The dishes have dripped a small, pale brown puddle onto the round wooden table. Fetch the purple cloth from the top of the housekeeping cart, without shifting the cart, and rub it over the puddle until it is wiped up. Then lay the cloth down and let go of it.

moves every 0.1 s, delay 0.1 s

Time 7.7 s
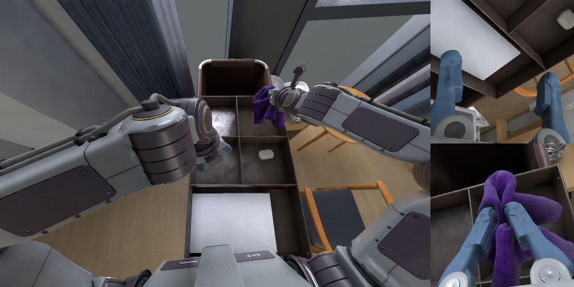C568 R556600342499564576600501500007e587542254 L502591275522597494584484552072e442532241

R500456494504501500500
R500472497
hold
hold
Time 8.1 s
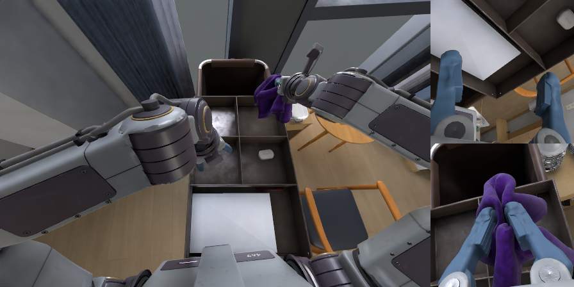C568 R557589341500562579600500500007e587538250 L502591275522597495584484552072e442532241

hold
hold
hold
B499499501
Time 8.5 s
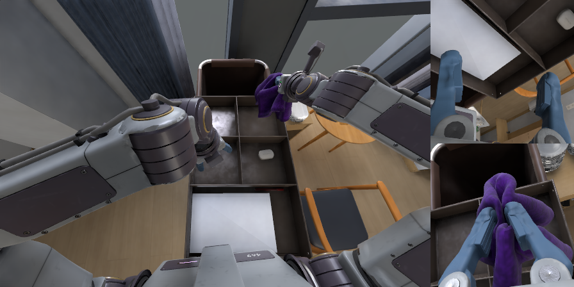C568 R556589341500562579600500499007e587538250 L502591275522597495584484552072e442532241

B498495502
R501500499 B496491504
B494487507
B491483509
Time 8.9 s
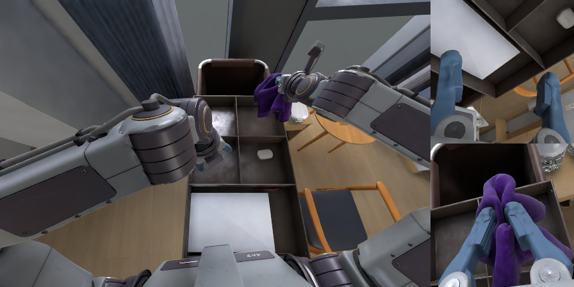C568 R557589341500562579600500499007e587538249 L502591275522597495584484552072e442532241

R500500500 B489479511
B488475513
B486471515
B484467517
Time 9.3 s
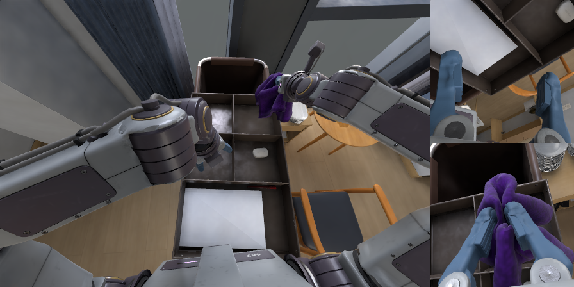C568 R557589341500562579600500499007e587538249 L502591275522597495584484552072e442532240

B483464519
B482461521
B480457522
R500500499500499500500 B478454524
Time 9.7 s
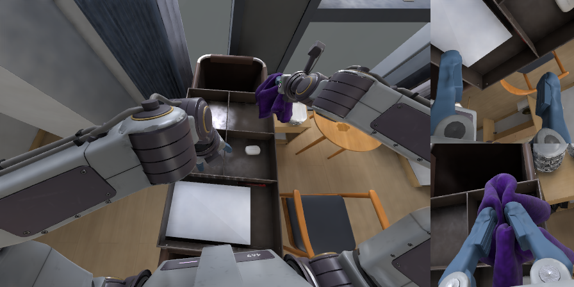C568 R556589341500562579600500499006e587538250 L502591275522597495584484552072e442532241

B476451526
R500500500 B475448527
B474445528
B474442530
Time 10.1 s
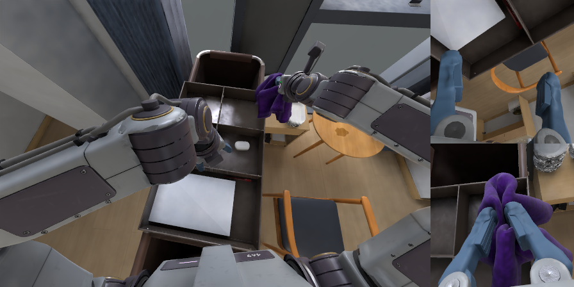C568 R557589341500562579600500500006e587538250 L502591275522597495584484552072e442532241

B473440531
B471438532
B470436533
B470434534
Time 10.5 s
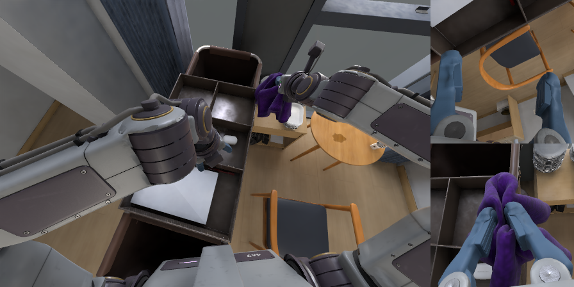C568 R557589341500562579600500500006e587538250 L502591275522597495584484552072e442532241

B469433535
B469432535
B468431536
B468430536
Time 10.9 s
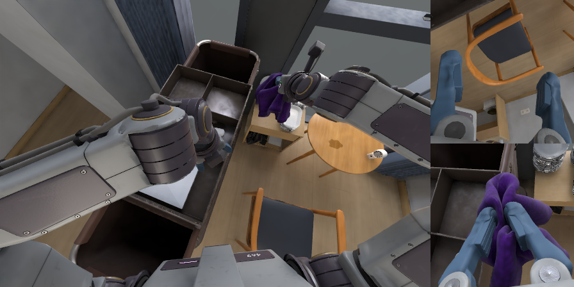C568 R557589341500562579600500500006e587538250 L502591275522597495584484552072e442532241

B468430536
B468430536
B467429537
B467429537
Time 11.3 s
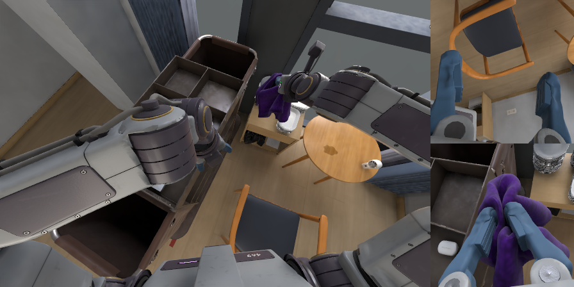C568 R557589341500562579600500500006e587538249 L502591275522597495584484552072e442532241

B468430536
B469431536
B469432535
B469433535
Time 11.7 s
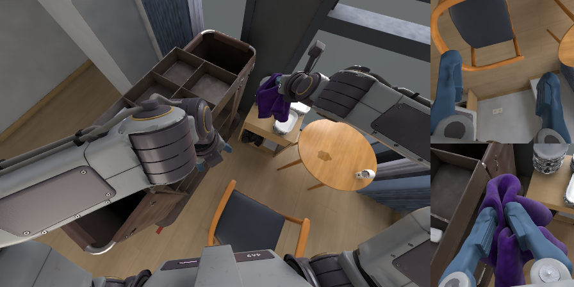C568 R557589341500562579600500500006e587538250 L502591275522597495584484552072e442532241

B469435534
B470436533
B471438532
B473440531
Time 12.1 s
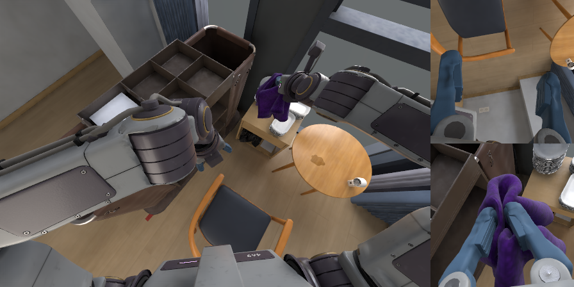C568 R557589341500562579600500500006e587538250 L502591275522597495584484552072e442532241

B474443530
B474445528
B475448527
B477451525
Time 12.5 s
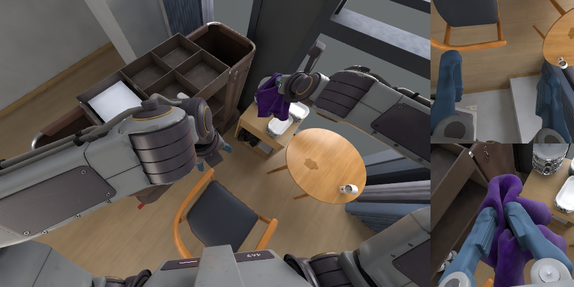C568 R557589341500562579600500500006e587538250 L502591275522597495584484552072e442532241

B478454524
B480457522
B481461521
B483464519
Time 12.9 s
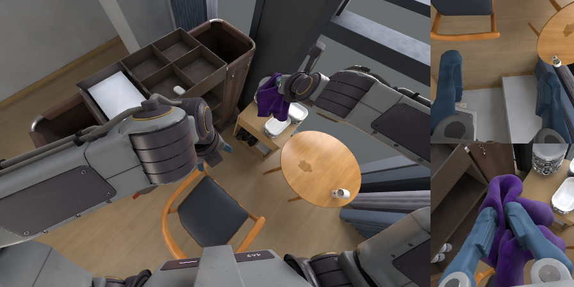C568 R557589341500562579600500500006e587538250 L502591275522597495584484552072e442532241

B484468517
B486471515
B488475513
B490479511
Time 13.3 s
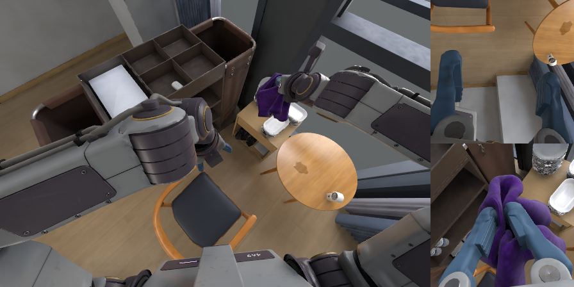C568 R557589341500562579600500500006e587538250 L502591275522597495584484552072e442532241

B492483509
B494487507
B496492504
B497496502
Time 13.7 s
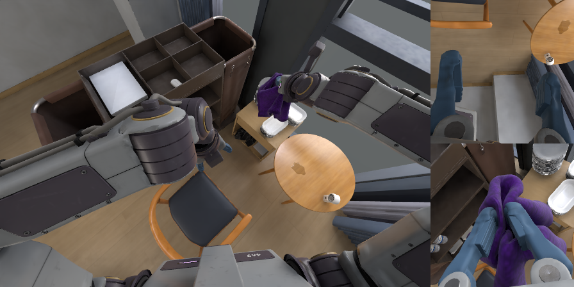C568 R557589341500562579600500500006e587538249 L502591275522597495584484552072e442532241

hold
hold
hold
hold
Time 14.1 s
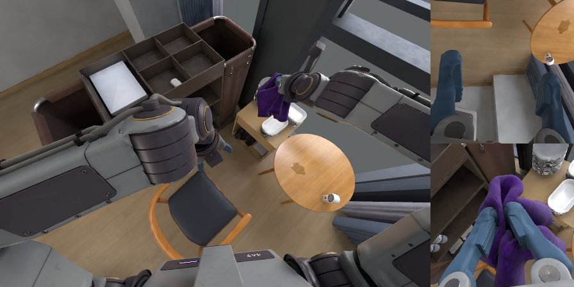C568 R557589341500562579600500500006e587538249 L502591275522597495584484552072e442532241

R500501500 L500501500
R500504500e500504500 L500504500e500504500
R500508500e500508500 L500508500e500508500
R500512500e500513500 L500512500e500513500
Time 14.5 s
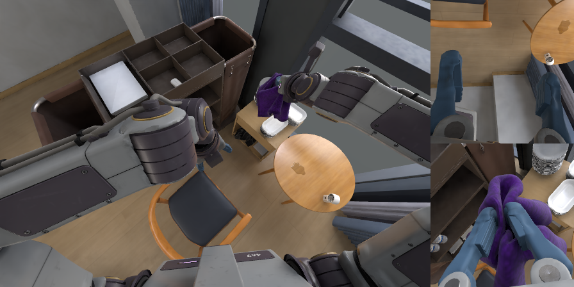C568 R557589341500562579600500500006e587538250 L502591275522597495584484552072e442532241

R500516500e500517500 L500516500e500517500
R500520500e500521500 L500520500e500521500
R500525500e500525500 L500525500e500524500
R500528500e500527500 L500529500e500527500
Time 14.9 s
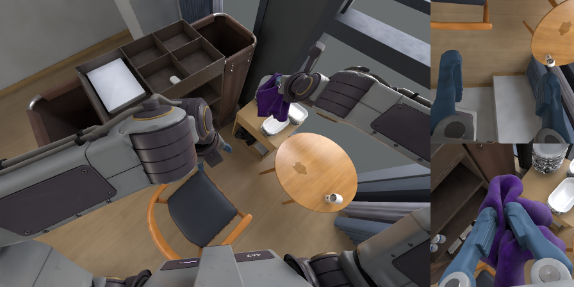C568 R557589341500562579600500500006e587538250 L502591275522597495584484552072e442532241

R500532500e501529501 L500532500e499529501
R500533500e501530501 L500533500e499530502
R500532500e501530501 L500531500e499530502
R500530500e501529501 L500530500e499529501
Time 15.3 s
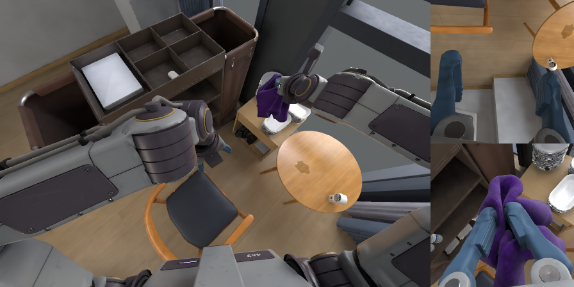C568 R557590341500562579600500500006e587539250 L502593275522597494584484552072e442532241

R500527500e500528500 L500527500e500527500
R500526500e500527500 L500527500e500527500
R500527500e500527500 L500527500e500527500
R500526500e500527500 L500526500e500527500
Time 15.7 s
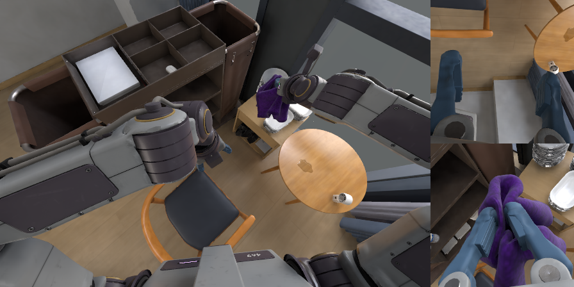C568 R557590341500562579600500500006e587539250 L502593275522597495584484552072e442533241

R500527500e500527500 L500527500e500527500
R500526500e500527500 L500527500e500527499
R500528500e500528500 L500528500e500528500
R500528500e500528500 L500528500e500528500
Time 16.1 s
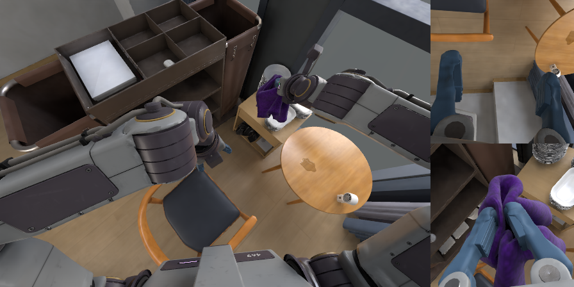C568 R557590341500562579600500500006e587539250 L502593275522597495584484552072e442532241

R500527500e500528500 L500527500e500528500
R500528500e501528500 L500528500e500528500
R500528500e501528500 L500528500e500528500
R500528500e500528500 L500528500e500527500
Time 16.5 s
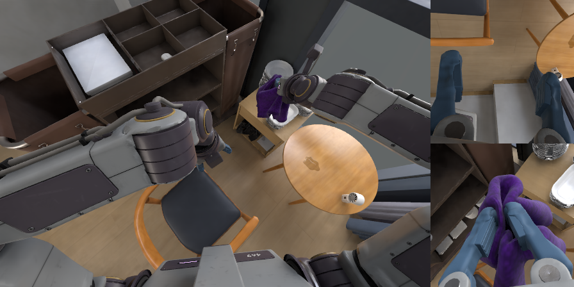C568 R557591341500562579600500500006e587539250 L502593275522597495584484552072e442533241

R500527500e500527500 L500527500e500527500
R500526500e500527500 L500526500e500527500
R500526500e500527499 L500526500e500527499
R500528500e500528500 L500528500e500528500
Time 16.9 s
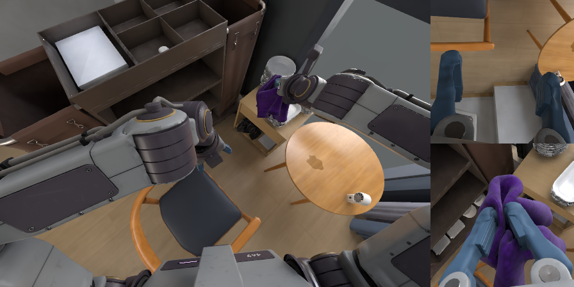C568 R557591341500562579600500500006e587539250 L502593275522597495584484552072e442533241

R500528500e500528500 L500528500e500528500
R500527500e500528500 L500527500e500528500
R500528500e501528500 L500528500e500528500
R500527500e501528500 L500527500e500527499
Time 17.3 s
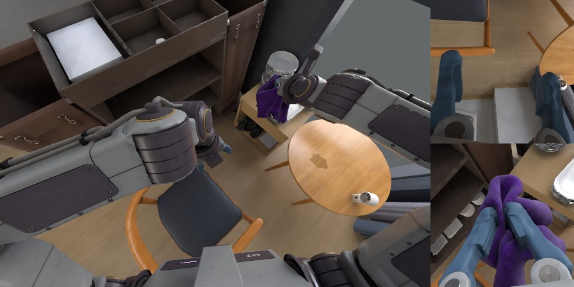C568 R557590341500562579600500500006e587539250 L502593275522597495584484552072e442532241

R500528500e501528500 L500528500e500527500
R500526500e500527500 L500527500e500527500
R500527500e500527500 L500527500e500527500
R500527500e500527500 L500527500e500527500
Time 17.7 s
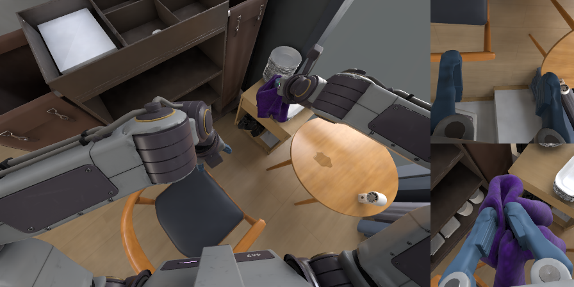C568 R557590341500562579600500500006e587539250 L502593275522597495584484552072e442532241

R500527500e500527500 L500527500e500527500
R500527500e500527500 L500527500e500527500
R500527500e500527500 L500527500e500527500
R500527500e500527500 L500527500e500527500
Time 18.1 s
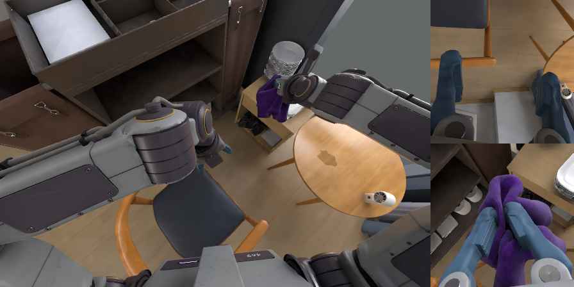C568 R557591341500562579600500500006e587539250 L502593275522597495584484552072e442532241

R500527500e500527500 L500527500e500527500
R500527500e501527500 L500527500e500527500
R500526500e501527500 L500526500e500527500
R500526500e500527500 L500526500e500527500
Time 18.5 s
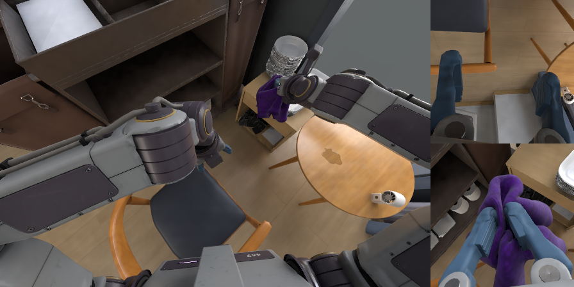C568 R557591341500562579600500500006e587539250 L502593275522597495584484552072e442532241

R500525500e500527499 L500525500e501527499
R500523500e500527498 L500524500e501526498
R500520499e500524498 L500520500e502524497
R500516500e500519499 L500516500e501519498
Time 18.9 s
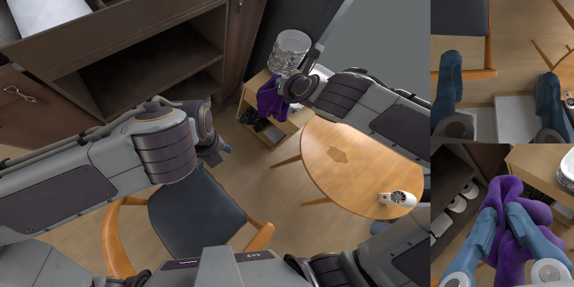C568 R557589341500562579600500500006e587538250 L502592275522597495584484552072e442532241

R500512500e500513499 L500512500e501513499
Re500508500 L500508501e500508500
hold
hold
